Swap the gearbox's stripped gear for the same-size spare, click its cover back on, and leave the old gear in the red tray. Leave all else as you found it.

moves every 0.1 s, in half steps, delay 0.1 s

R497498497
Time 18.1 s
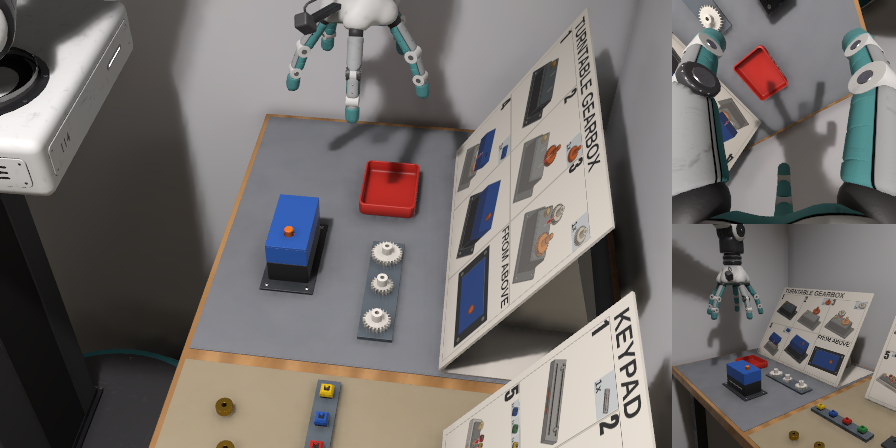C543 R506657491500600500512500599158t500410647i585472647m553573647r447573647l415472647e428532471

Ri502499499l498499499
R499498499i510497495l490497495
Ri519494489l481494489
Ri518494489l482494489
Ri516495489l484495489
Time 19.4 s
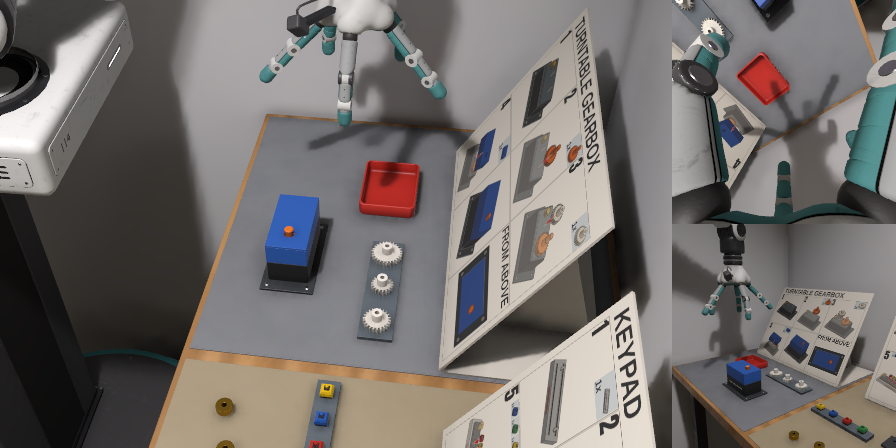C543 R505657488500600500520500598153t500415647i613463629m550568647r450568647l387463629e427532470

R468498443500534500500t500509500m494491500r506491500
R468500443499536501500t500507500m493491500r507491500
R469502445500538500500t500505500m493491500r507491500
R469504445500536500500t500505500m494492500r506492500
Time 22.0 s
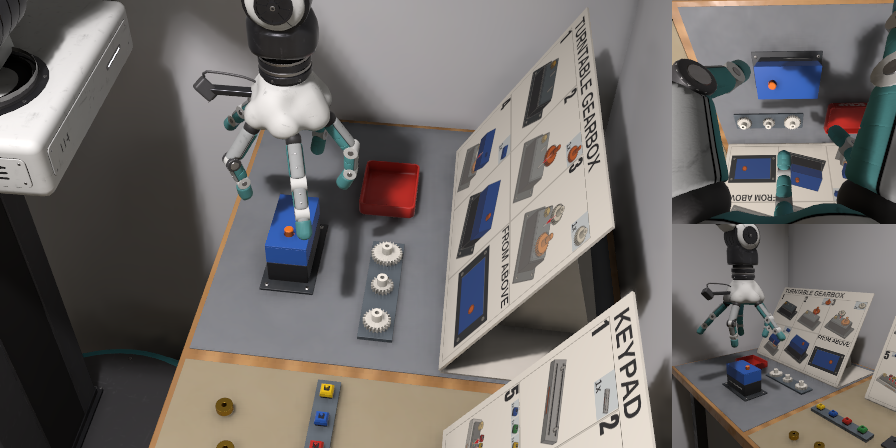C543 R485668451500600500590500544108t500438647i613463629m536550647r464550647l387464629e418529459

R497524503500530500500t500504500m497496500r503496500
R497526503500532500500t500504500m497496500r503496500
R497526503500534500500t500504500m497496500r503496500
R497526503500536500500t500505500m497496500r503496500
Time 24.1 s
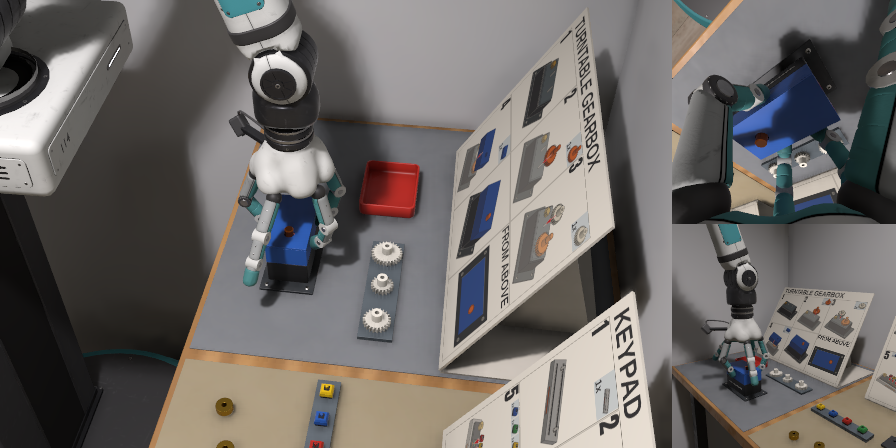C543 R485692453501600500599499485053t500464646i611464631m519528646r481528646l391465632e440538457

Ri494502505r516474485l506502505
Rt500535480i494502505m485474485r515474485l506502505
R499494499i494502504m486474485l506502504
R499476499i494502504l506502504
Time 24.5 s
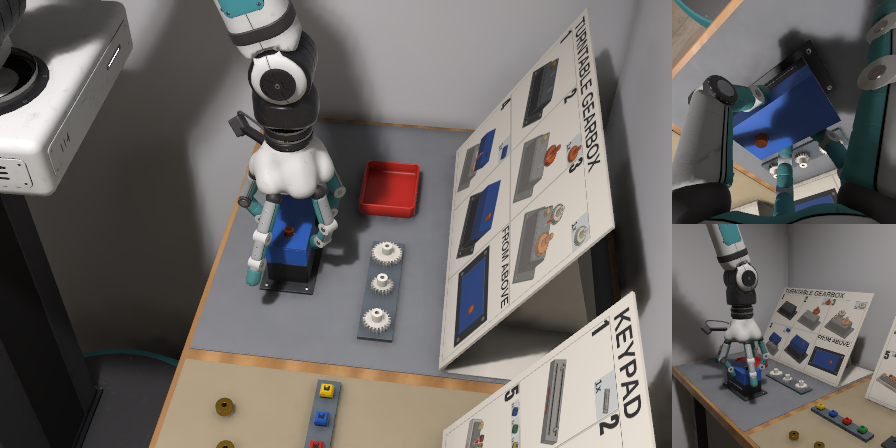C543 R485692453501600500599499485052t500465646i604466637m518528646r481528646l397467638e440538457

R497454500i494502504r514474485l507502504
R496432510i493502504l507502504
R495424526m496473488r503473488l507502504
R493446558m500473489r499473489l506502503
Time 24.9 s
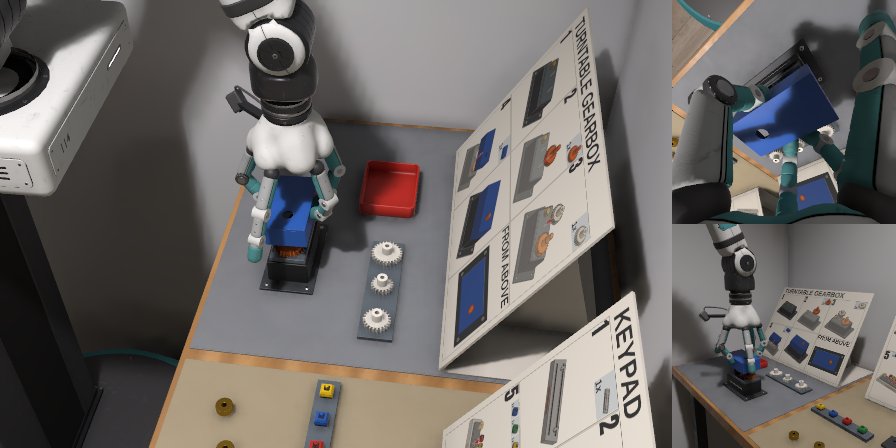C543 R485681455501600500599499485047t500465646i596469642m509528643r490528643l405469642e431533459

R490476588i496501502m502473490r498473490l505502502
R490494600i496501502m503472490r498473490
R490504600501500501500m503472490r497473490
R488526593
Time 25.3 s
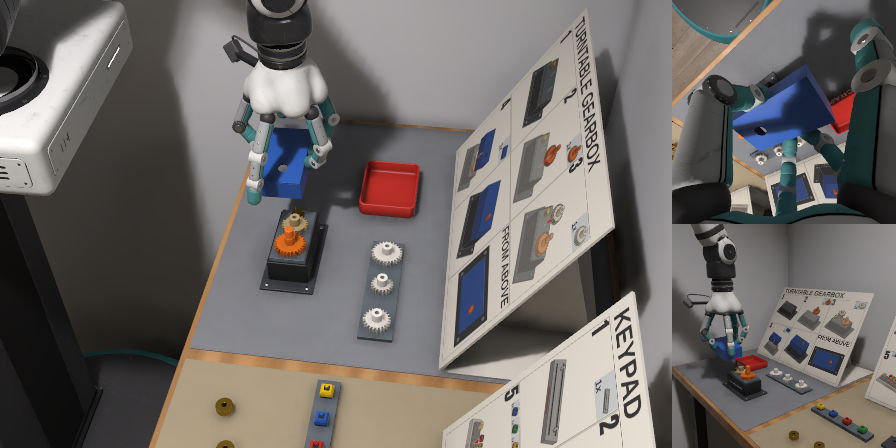C543 R483676474501600499599499485047t500464646i591470644m511527644r489527644l411471645e423530465

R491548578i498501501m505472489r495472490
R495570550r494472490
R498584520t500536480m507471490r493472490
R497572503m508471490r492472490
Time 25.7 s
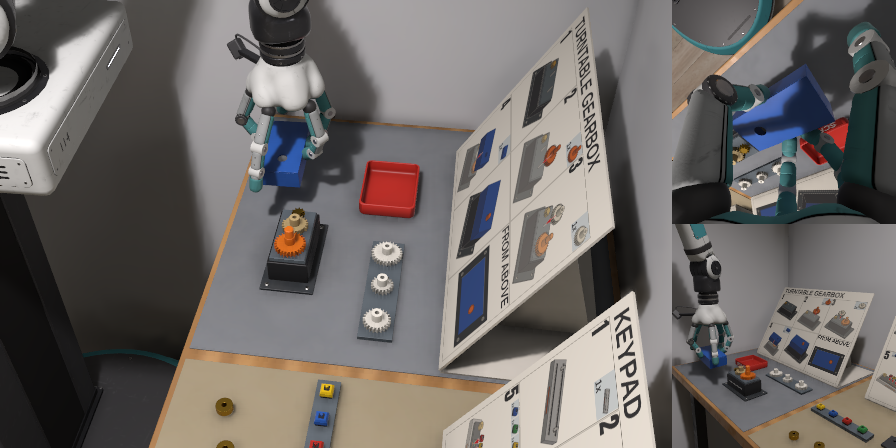C543 R482688489500600500599500485047t500464646i589471645m511527644r489527644l411471645e432535473

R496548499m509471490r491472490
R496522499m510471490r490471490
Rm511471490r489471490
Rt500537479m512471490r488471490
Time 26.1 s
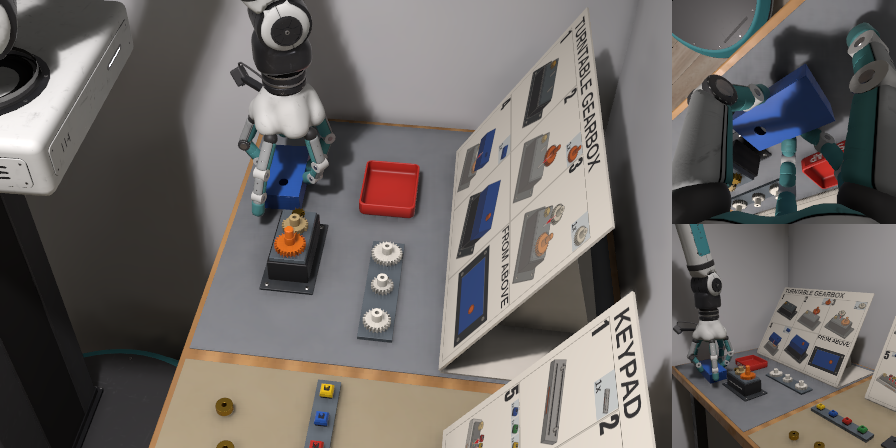C543 R481697489500600500599500485047t500464646i589471645m512526644r488527644l411471645e442541477

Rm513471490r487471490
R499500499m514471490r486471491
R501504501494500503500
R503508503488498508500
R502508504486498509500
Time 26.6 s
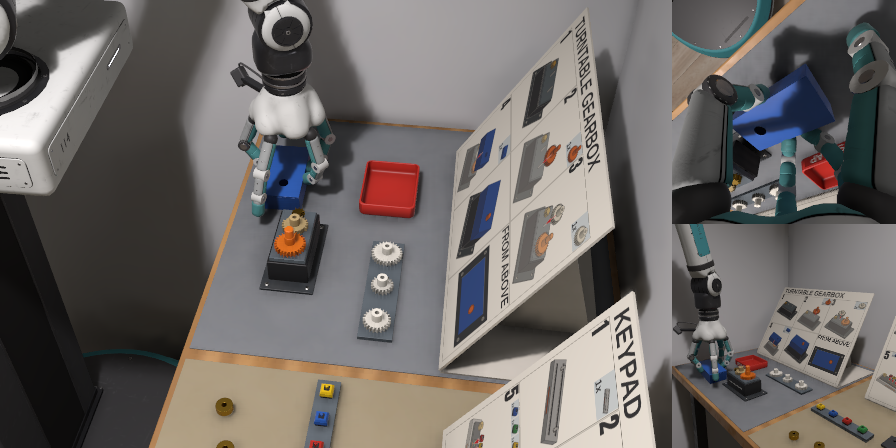C543 R482698489499600499599500485047t500464646i589471645m512527644r488527644l411471645e443542478

R502506504488500508500
hold
R499500499
R499500499500500500500
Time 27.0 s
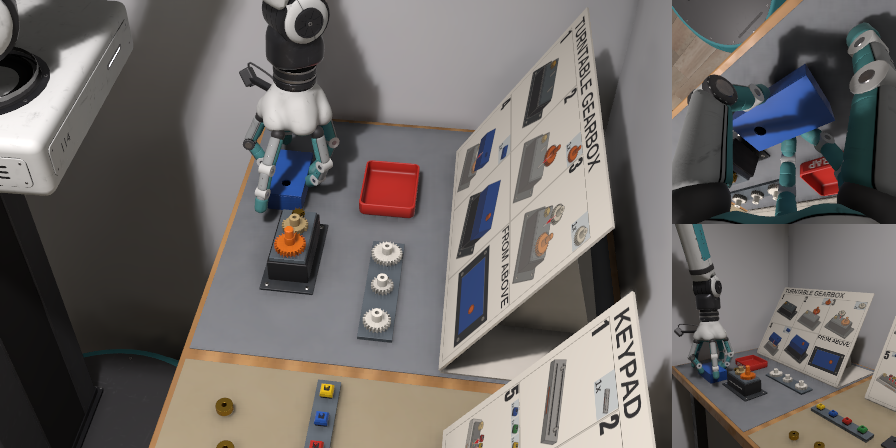C543 R482699490494599490599504485047t500464646i589471645m512527644r488527644l411471645e446544481

hold
hold
Rt500529486m505479494r495479494
R499502499t500511497m503492499r497492499
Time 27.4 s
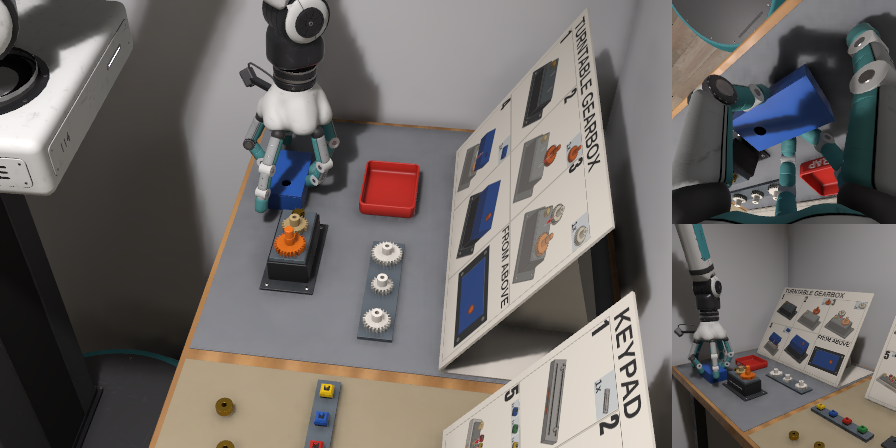C543 R482699490494599490599504485047t500464646i589471645m512527644r488527644l411471645e446545481

Rt500499500m500501500r500501500
Rm501501500r499501500
R497500497t500500499m502501500
R497496497m502501500r498501500
R497480497t500498500i502499499m504502501r496503501l498499499
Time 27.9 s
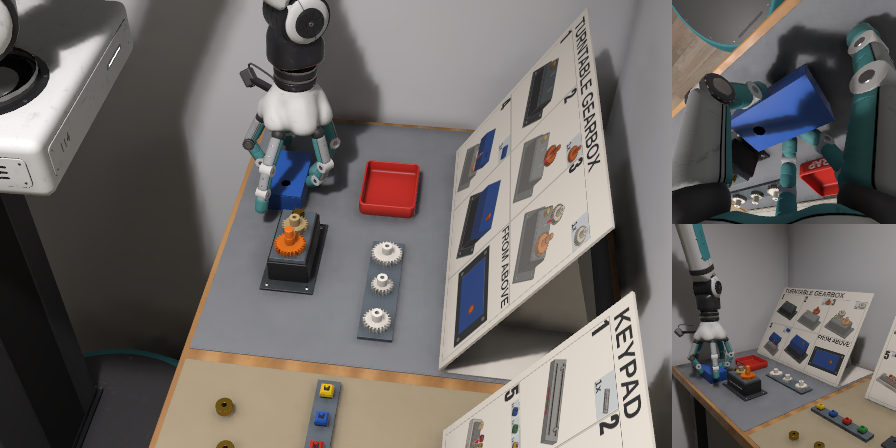C543 R482700490494599490599504485051t500461647i589471645m511528644r488528644l411471645e446545481

R499460499t500495499i509497495m509507501r490507501l491497496
R497438497501500499500t500494500i513496492m511506502r488507502l484495491
R497422492503500497500t500497500i516495490r491504501l487496492
R499418472506500497500t500500501i513496491m505501501r495501501l488496491
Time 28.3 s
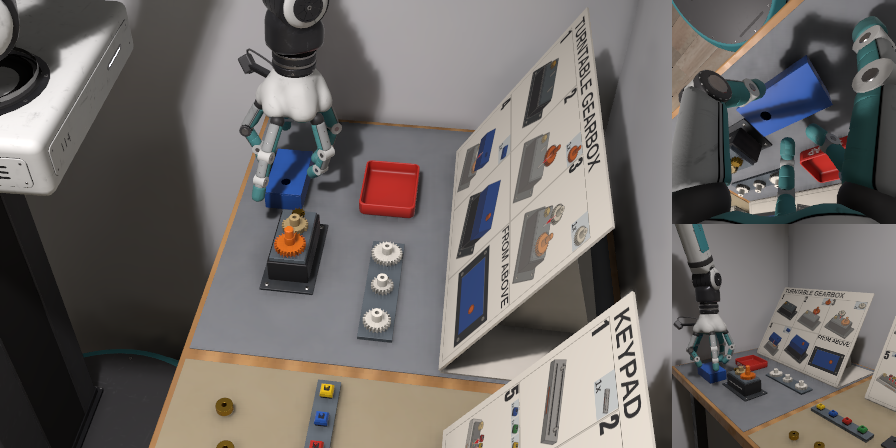C543 R482692490495599490599504485064t500456646i596469642m519533645r480533645l404469641e440540479

R502426450508500497500t500502500i510497492m503500500l490496492
R504450428508500497500i507498494m502500500
R503472414507500495500l495498496
R506488411507500495500i503499497l497499498
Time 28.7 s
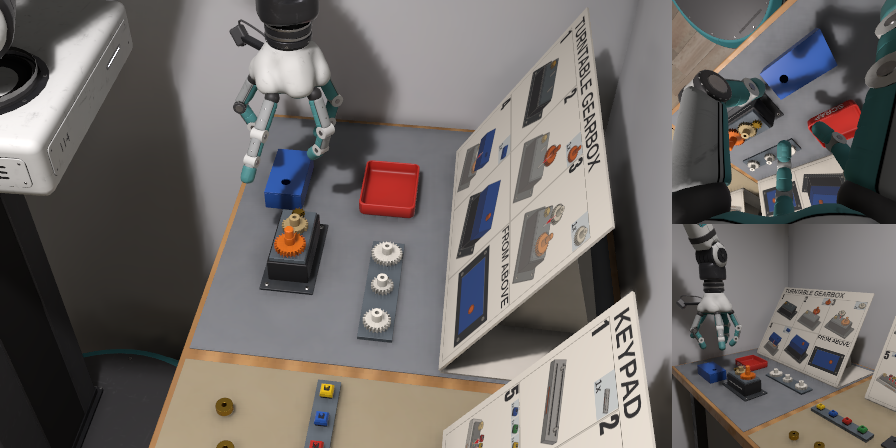C543 R483676480497600496599502486069t500457647i609465632m524534646r475534646l390464632e426531469

R505496418506500497500
R503500435i501499499
R502500456
R500500479
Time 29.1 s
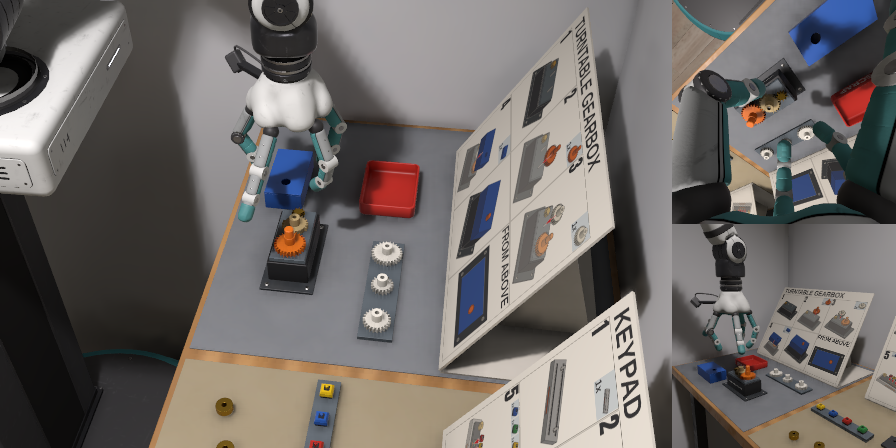C543 R485675463500600501599500485069t500457646i612464629m525534646r475534646l388463630e424530462

R498500493l498500498
hold
hold
R497510492t500503500m499498500r502497500l498499498
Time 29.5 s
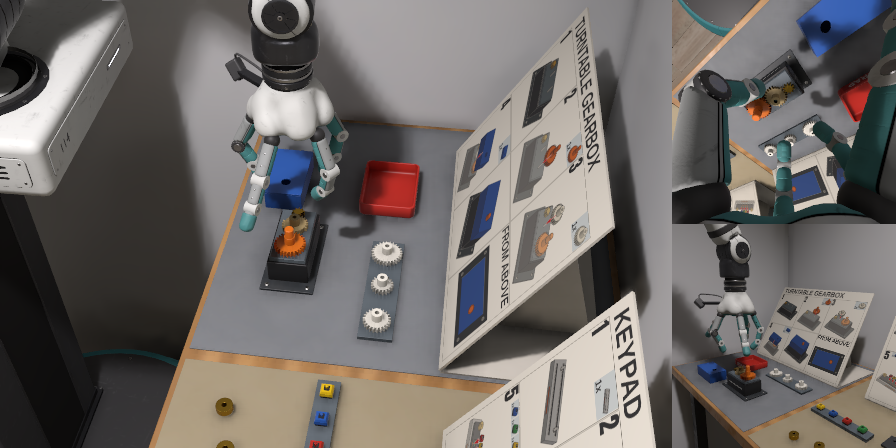C543 R485675460500600500599500486069t500457646i613463629m525534646r475534646l389464631e424531461

R497520486t500505500m498497500r502496500
R495526485r502496500
R497526486t500504500m498497500r503496500
R495528487t500504500m498497500r503497500
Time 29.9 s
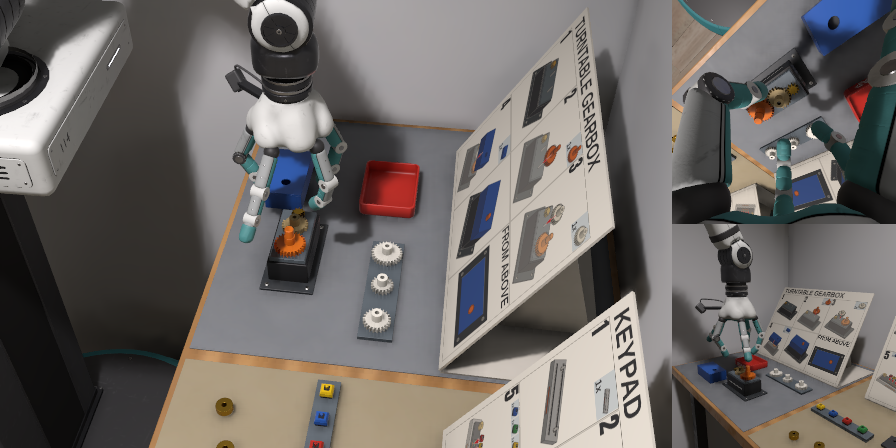C543 R485679458500600500599500486062t500461646i613463629m523532646r477531646l389464631e428532460

R497528492t500504500m498497500r503497500
R497528494t500504500m498497500r503496500
R497526497t500504500m498497500
R499520499t500504500m498497500r502496500
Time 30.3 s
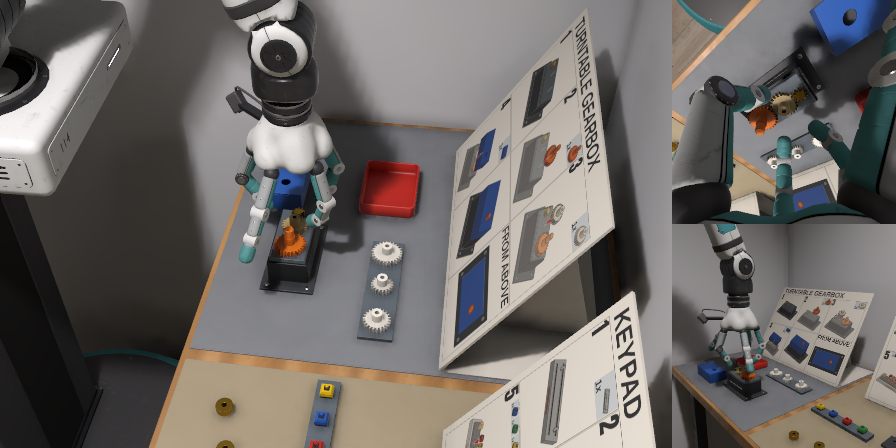C543 R484686456500600500599500486054t500466646i613463629m521529646r480528646l388464630e434535459

R499514499t500504500m498497500r503496500
R499508499t500504500m498497500
Rt500504500m498497500r503496500
Rt500504500m498497500r503496500
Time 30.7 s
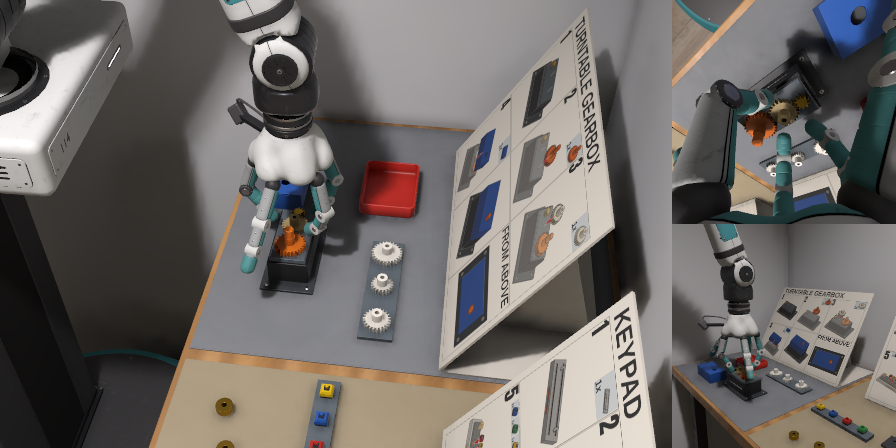C543 R484690456500600500599500486044t500471646i613463629m519526646r483523646l388464630e438537459

Rt500504500m498497500r503496500
Rt500504500m498497500r503496500
Rt500504500m498497500r503496500
Rt500504500m498497500r503496500
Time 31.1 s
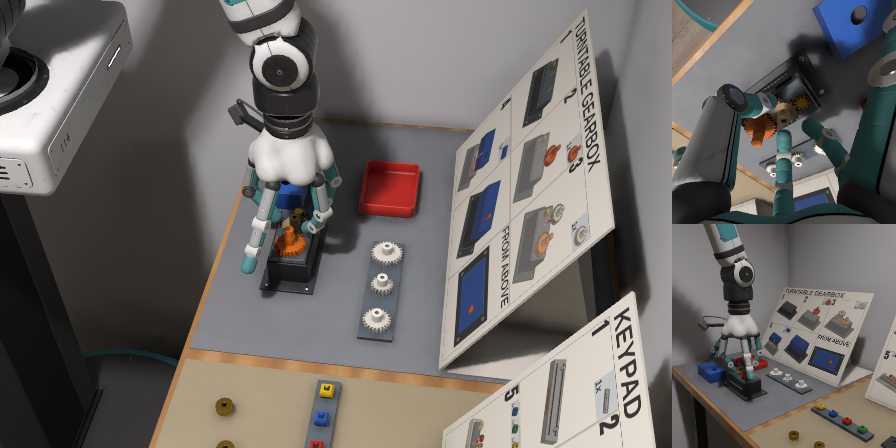C543 R485690456500600500599500486035t500475646i613463629m517523646r486519647l388464630e438537459

Rt500504500m497497500r503496500
Rt500504500m497497500r503496500
Rt500504500m497497500r503496500
Rt500504500m498496500r503496500
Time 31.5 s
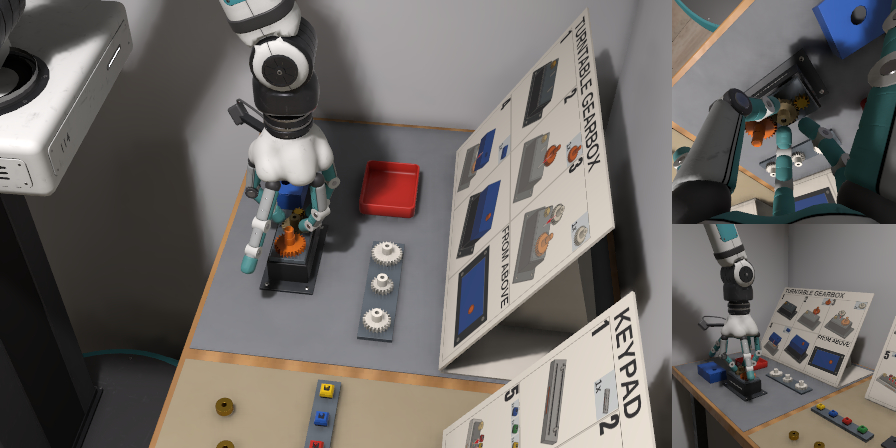C543 R485690456500600500599500486025t500480646i613463629m514519646r489515647l388464630e438537459

Rt500504500m498496500r503496500
Rt500504500m498496500r503495499
Rt500505500m497496500r503495499
Rt500505500r501499499
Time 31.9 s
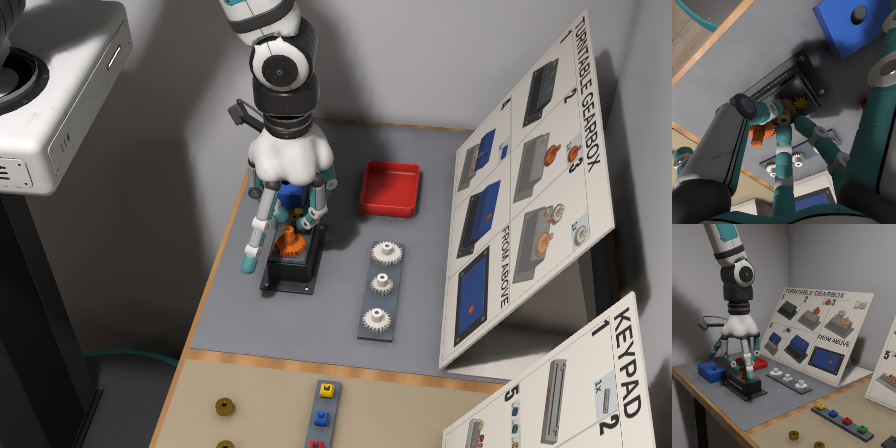C543 R485690456500600500599500486016t500485647i613463629m512515646r492511647l388464630e438537459

Rt500499500m497496500
Rm497496500r500500499
Rm497496500
Rm497496500
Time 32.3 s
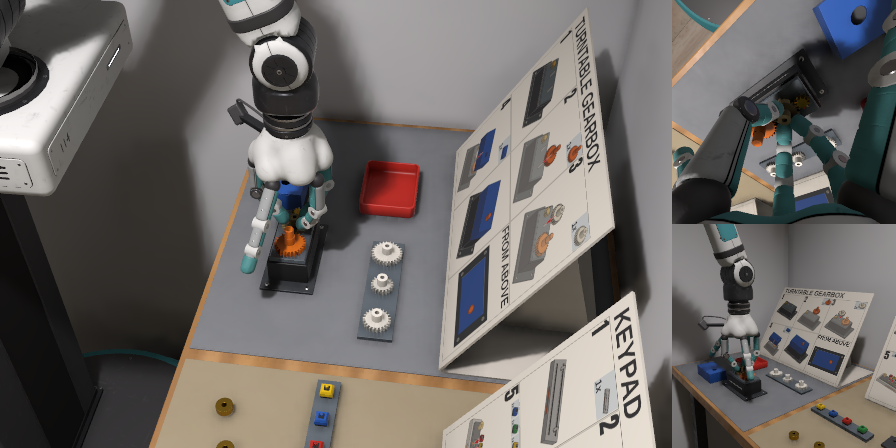C543 R484690456500600500599500486013t500485647i613463629m509512647r492511647l388464630e438537459

R496498499t500504498m498498498r502498498
Rt500509496i496502503m496495496r504494496l501500501
Rt500513493i494502505m494492493r507491494l504502504
R497488497t500512493i494502505m493490493r507490494l507502506
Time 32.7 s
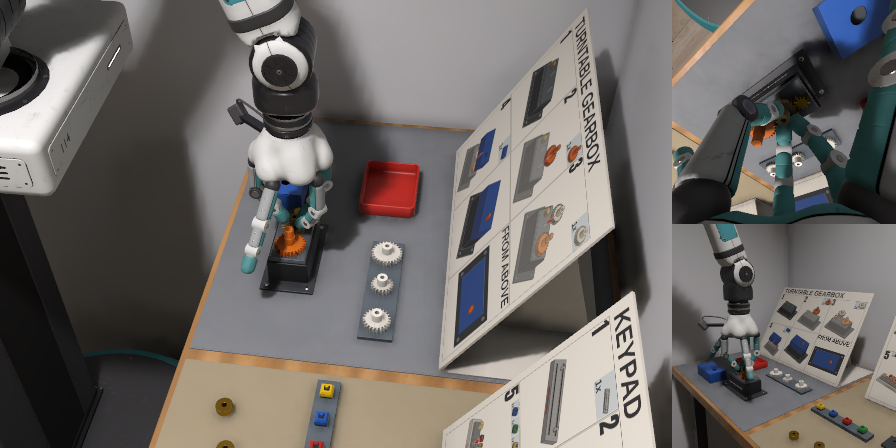C543 R484690456500600500599500486010t500487646i611464631m507510647r492510646l389464631e437537459

R499470499t500509495i494502505m494492495r506492495l508503506
R509454508t500507496i494502505m495494496r505493496l508502506
R525446523i494502504l506502505
R547458540i494502504l506502504
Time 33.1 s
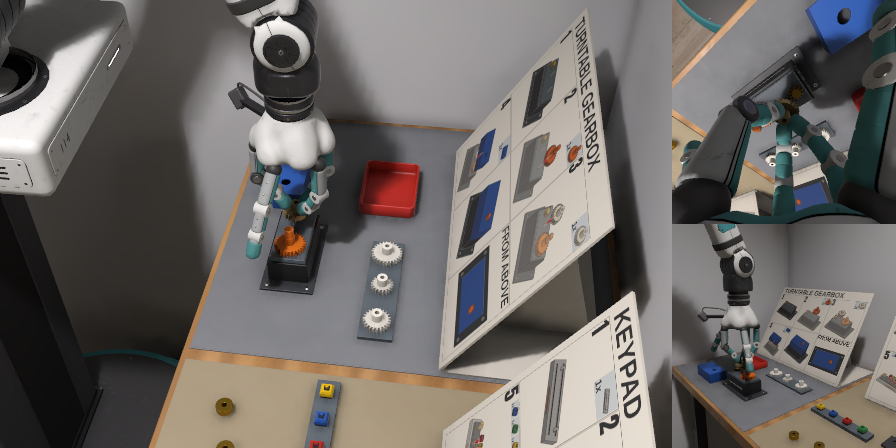C543 R486682458500600500599500485009t500487646i604466637m507510646r493510646l398467638e433534460

R565480554i494502504l506502504
R572496561i493502504l503501502
R573500562501500499500i493502504l503501502
R572504561t500509495i493502504m494493495r506493495
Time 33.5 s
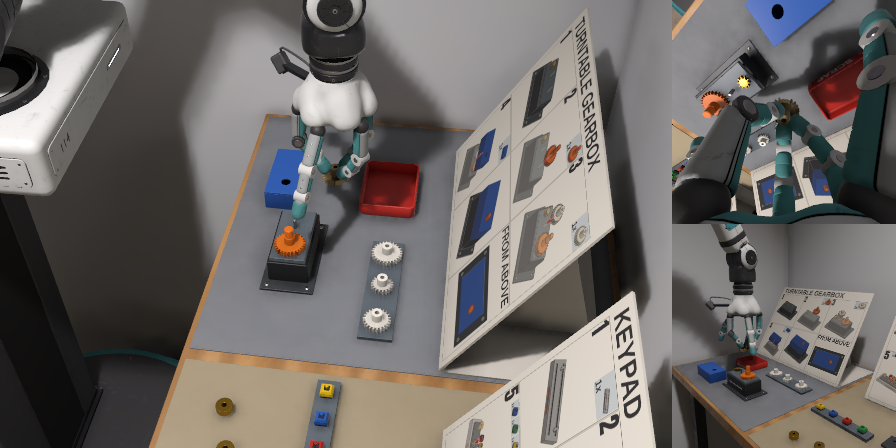C543 R500679470499600499599500485009t500487646i596469641m507510646r493510646l403468642e436536465

R569510561t500508496i494502503m495494496r506494496
R557530550
R541554535m495493495r506493495
R523558519t500510494m494492494r506492494
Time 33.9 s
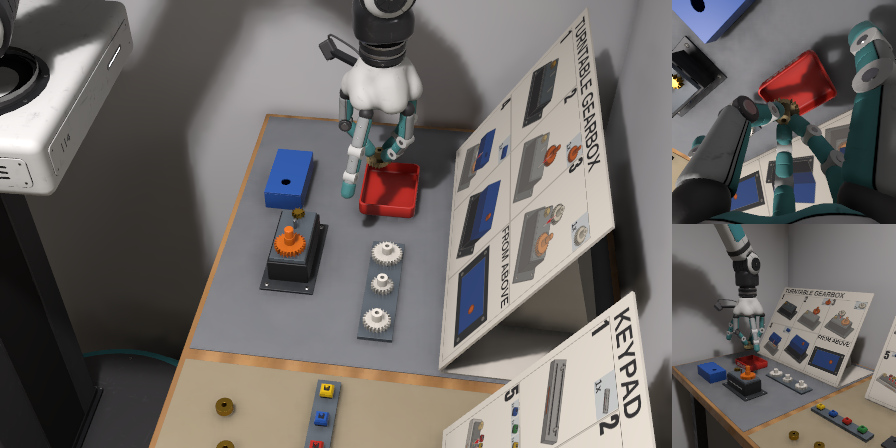C543 R515684483500600500599500485009t500487646i590471644m507510646r493510646l405469643e447543471

R506546505t500511494r507491494
R499528499t500512493m493492494r507491493
Rt500510494m494493495r506493494
Rt500508496m495495497r505494496
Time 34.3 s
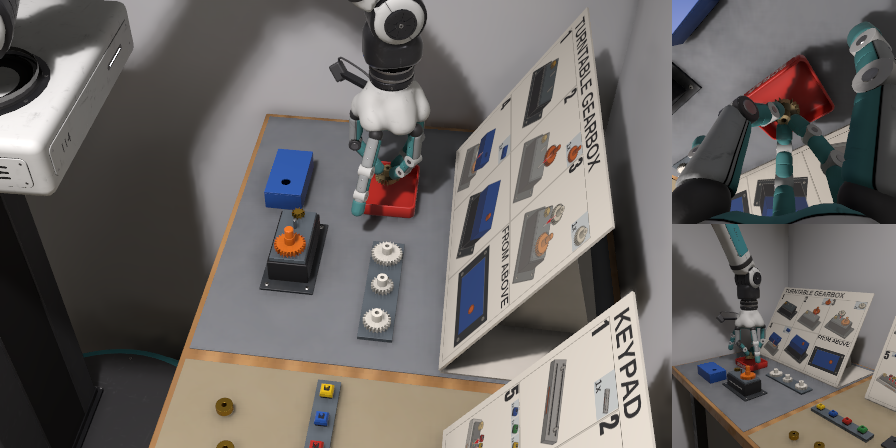C543 R517693485500600500599500485009t500487646i590471645m507510646r494510646l405469643e455550473

Rm495495496
hold
R499508499m495494496
R500522497
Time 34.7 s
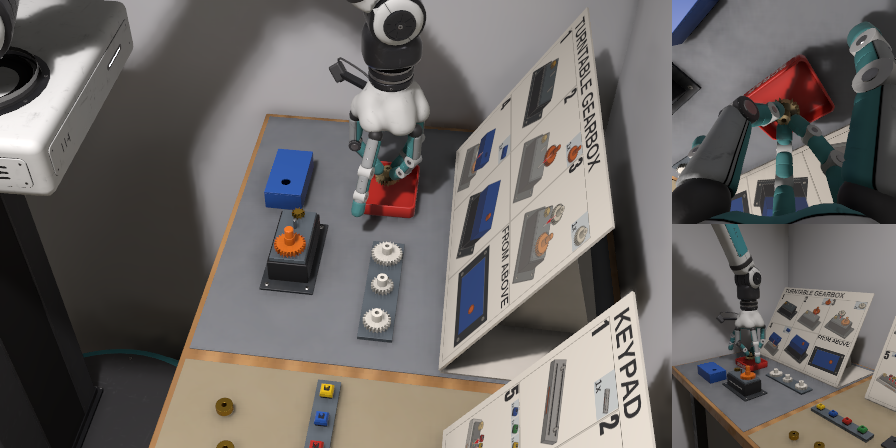C543 R517693485500600500599500485009t500487646i590471645m507510646r493510646l405469643e455550473

R500528497
R498526496
R497516497
hold
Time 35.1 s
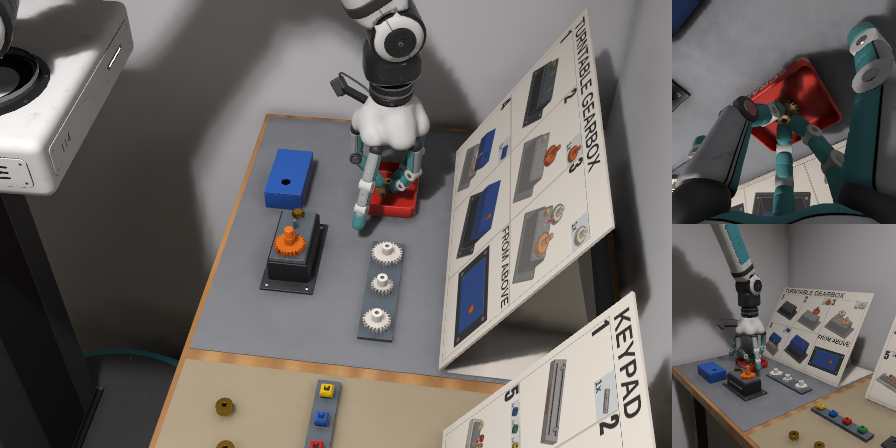C543 R517699484500600500599500485009t500487646i590471645m507510646r493510646l405469643e458553473

hold
R499498499m496494496
R499500499t500504498m498497498r503497498
Rt500499500m499500500r499500500
Rm500501500
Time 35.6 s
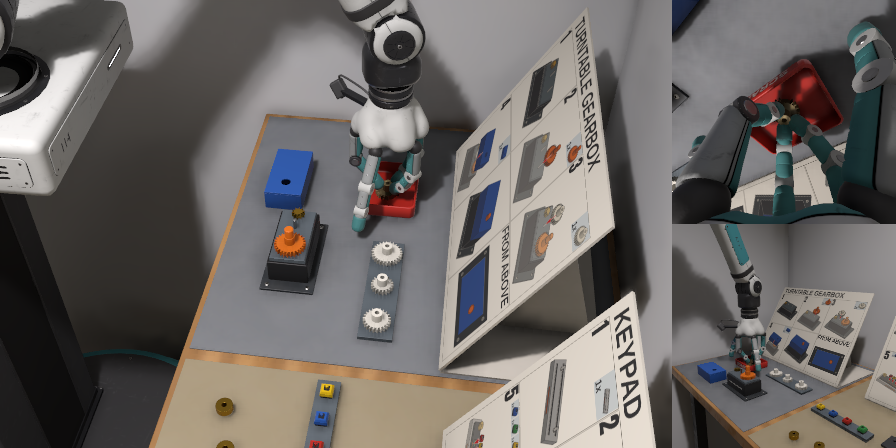C543 R517700484500600500599500485010t500487646i590471645m508510646r493510646l405469643e459554474

Rt500499500m500501500r499501500
R499498499t500499500m501501500
R499494499t500499500m501502500r499502500
R499478499t500495500i503499499m503504500r497505500l498499499
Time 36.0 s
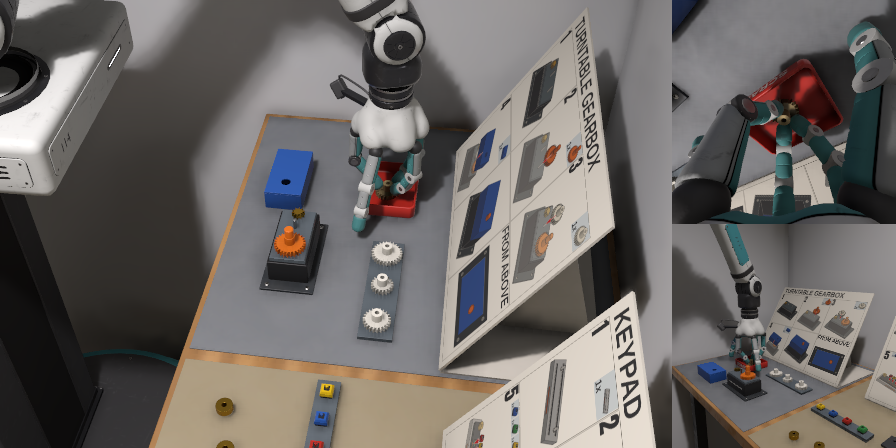C543 R517700484500600500599500485013t500485647i590471645m509512647r492511647l405469643e459554474

R497462494t500492500i511496494m505507500r495507500l491497493
R495448476t500489500i513496492m507509500r493509500l491497493
R492444455t500488500i513496492m507510500r492510500l492498494
R491462430i512496491m506508500r494508500l489497491
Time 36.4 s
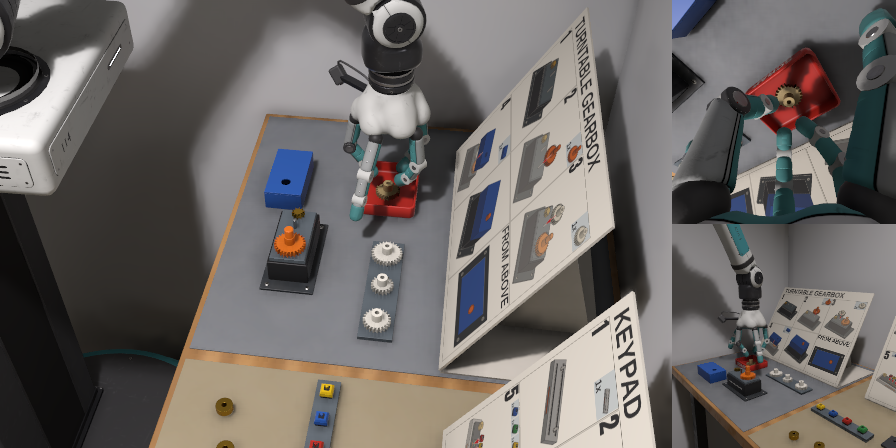C543 R517691481501600500599499486031t500476647i599467639m514519646r487518646l398467638e454549472

R490486410i509497493l491497493
R487498401i508498494
R487498401l497499497
R487498401
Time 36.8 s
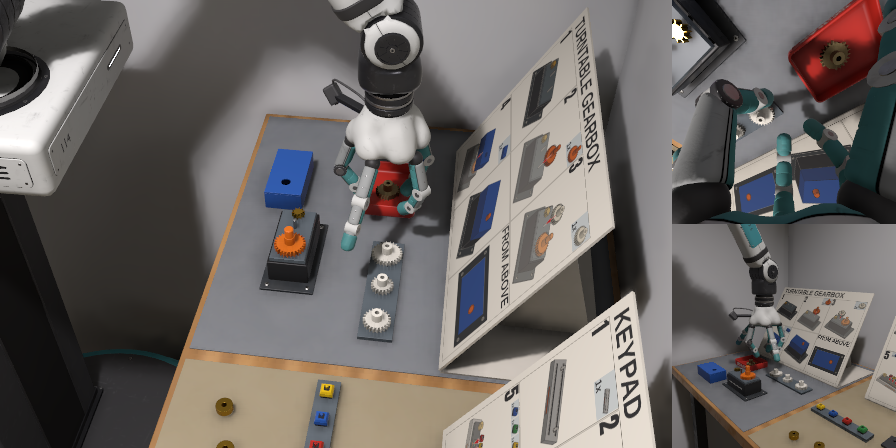C543 R515688461500600501599500485046t500469647i611464631m518525647r482525646l388463630e451546463

R487498401
R487498401l498499498
R487500401l498499498
R489500406
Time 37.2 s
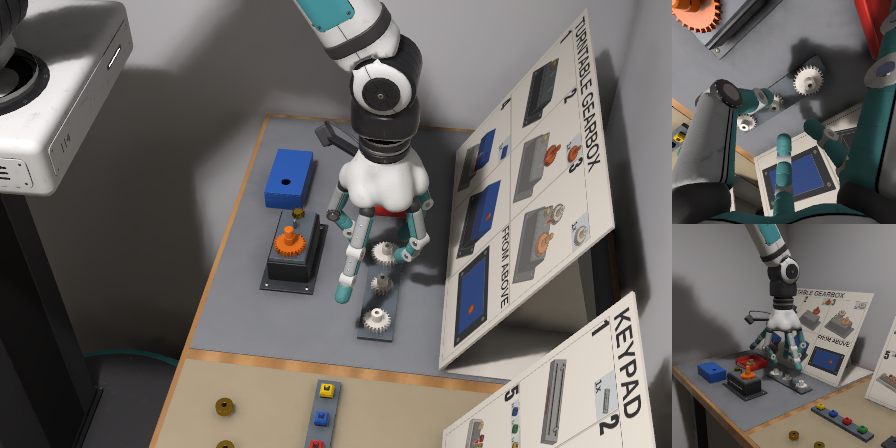C543 R513688440500600501599500486046t500469647i613464630m518525647r482525646l391465633e450545452

R489502414l496499496
R490510440l496499496
R494516465
R498512485
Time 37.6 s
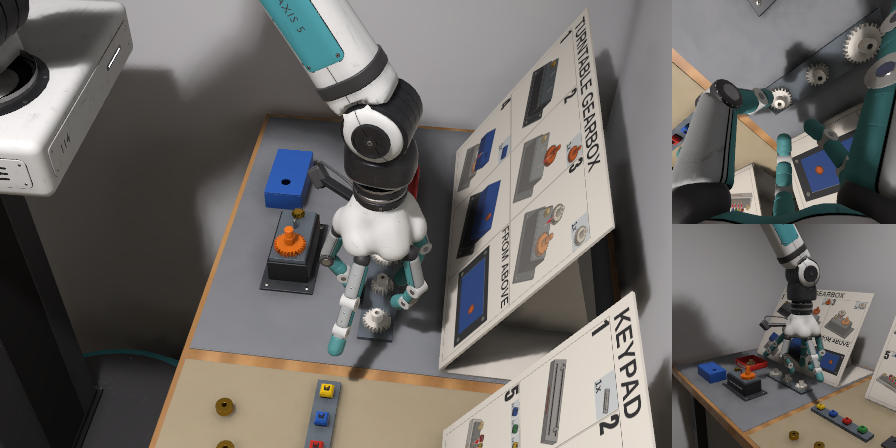C543 R511690424500600501599500486046t500469647i613464630m518525647r482525646l391465632e450547444

hold
hold
hold
hold
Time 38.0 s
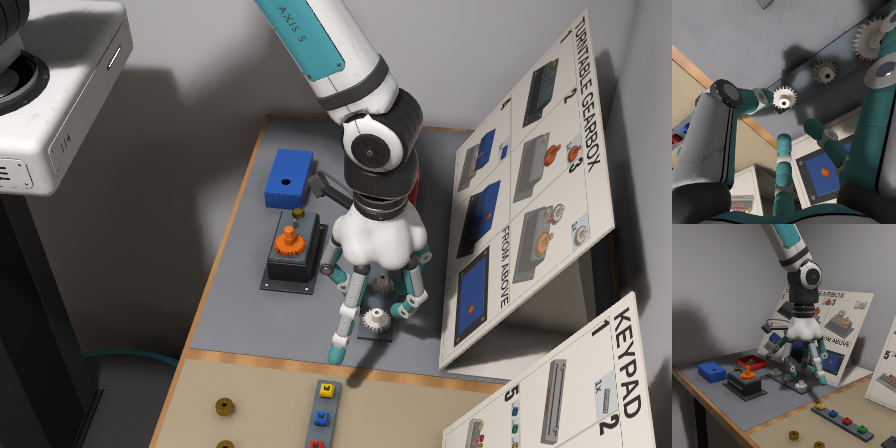C543 R511691422500600500599500486046t500469647i613464630m518525647r482525646l391465632e451548443

R497516503499500501500t500502500m499499500r501499500
R497534503t500505500m497496500r503496500
R497538500
R497532500t500505500m497496500r503496500
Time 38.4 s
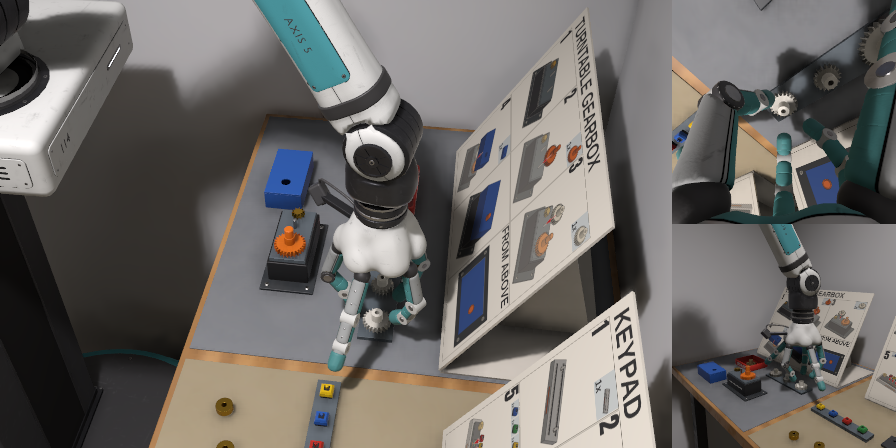C543 R511696423499600500599501486041t500472647i613464630m517523647r483523647l391465632e453551442

R497518500t500505500m497496500r503496500
Rt500505500m497496500r503496500
Rt500505500m497496500r503496500
Rt500505500m497496500r503496500
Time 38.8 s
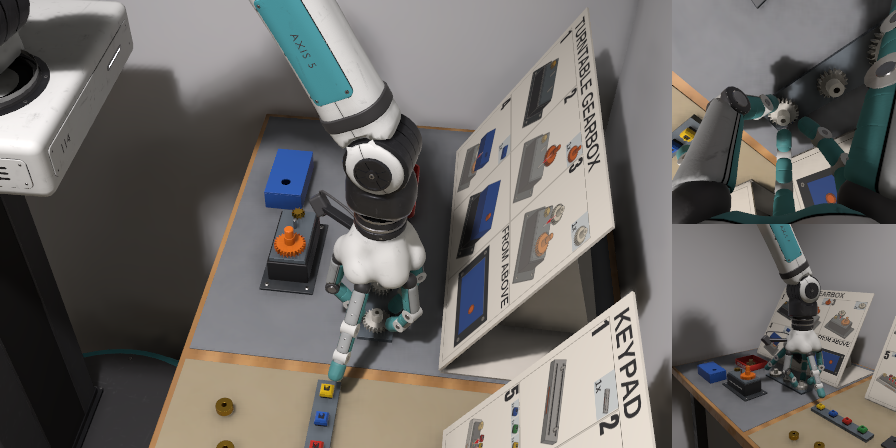C543 R511699423499600500599500486030t500478647i613464630m514519647r487519647l391465632e456553442

Rt500505500m497496500r503496500
Rt500505500m497496500r503496500
Rt500505500m497495500r503496500
Rt500505500m497495500r503496500
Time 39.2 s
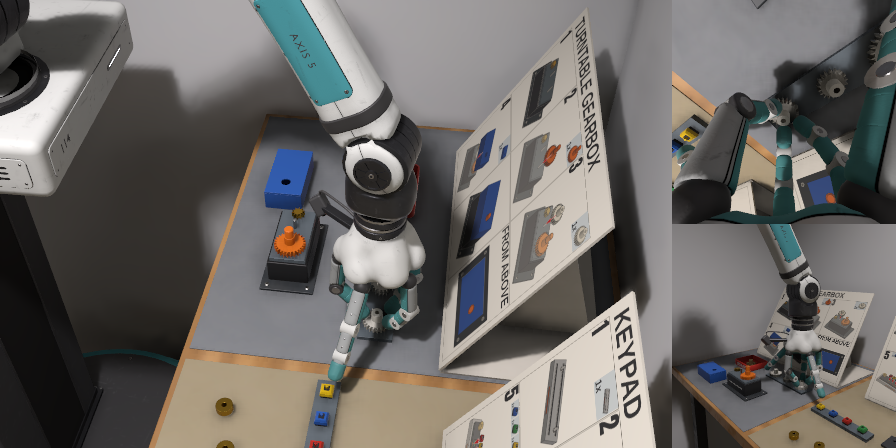C543 R511699423500600500599500486019t500484647i613464630m511515647r490514647l391465632e456553442

Rt500505500m497495500r503495500
Rt500505500m496495500r503495500
Rt500500499m497497499r500499499
Rt500506496m497496496r503496496l497499497
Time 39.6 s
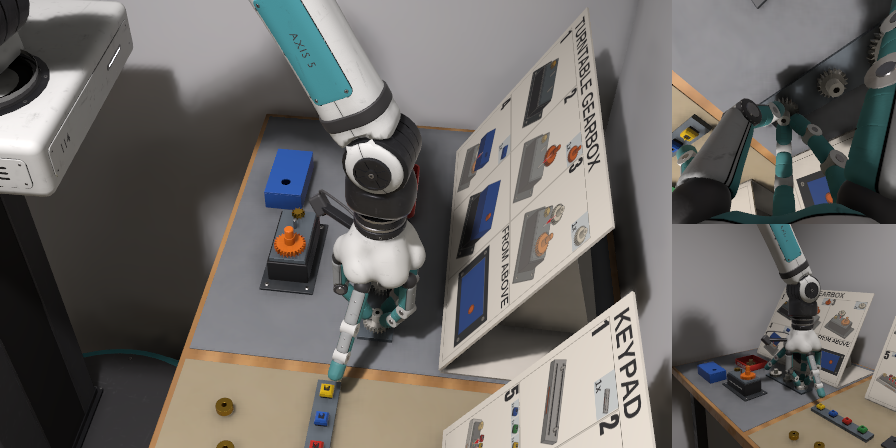C543 R511699423500600500599500486011t500487648i613464630m508511648r492511648l391465632e456553442

Rt500511493i497501503m494493494r506492494l501500500
Rt500515491i494502505m493491493r508490493l503501503
Rt500514492i494502505l505502504
Ri494502505l505502504
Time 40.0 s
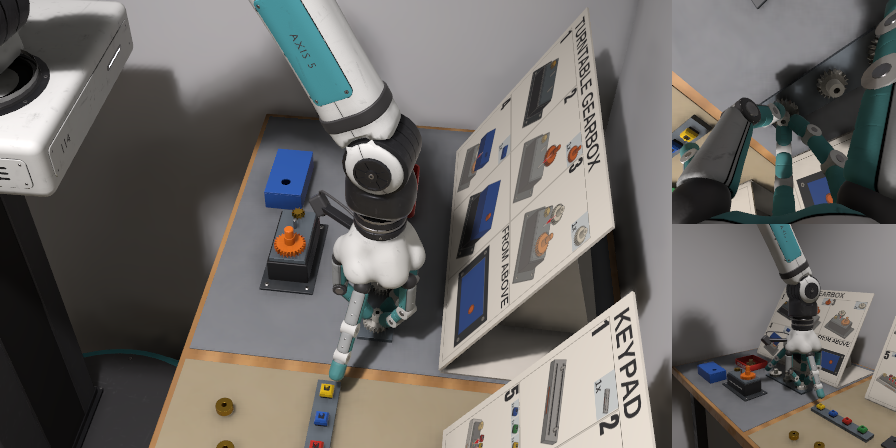C543 R511699423499600500599500486009t500488646i609465633m507510646r492511647l394466635e456553442

R497494500i494502505
R497480500i494502505l506502504
R497462500i494502504
R496436502
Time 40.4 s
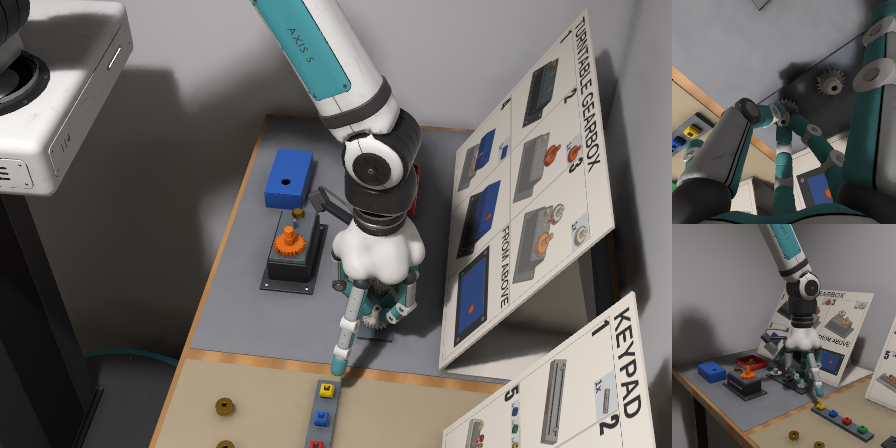C543 R511696423500600500599500486009t500489646i603467638m507510646r492511647l400468640e455552442

R489420509t500512493l504501502
R472428531i496501503l504501502
R457448553500500500500i494502503l504501502
R446472567i495501503l504501502
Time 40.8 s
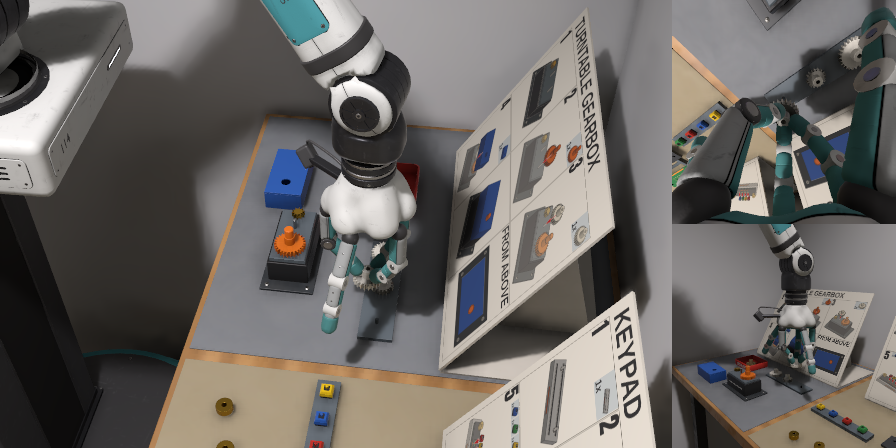C543 R507682428500600499599500485009t500489646i599468641m507510646r492511647l405469642e445543446

R441490573i499500500l504501502
R440498575i498500501l504501502
R440500575501500499500
R441504571
